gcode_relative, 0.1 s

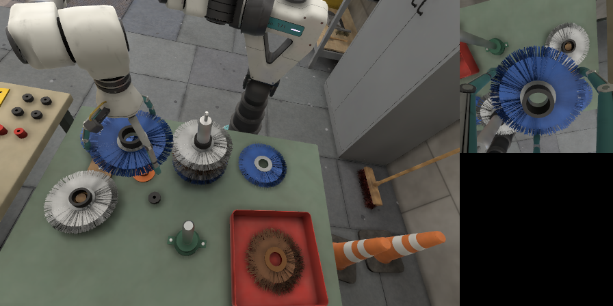R 497 -296 257, -1 1 -100, -56 -83 0, 175, tips 0 -100 197, 90 52 195, -88 52 196. Base. Camera 785 -73 782, -54 3 -84, -21 96 17

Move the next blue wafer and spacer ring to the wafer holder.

G91 G1 X12.6 Y-15.8 Z-17.4
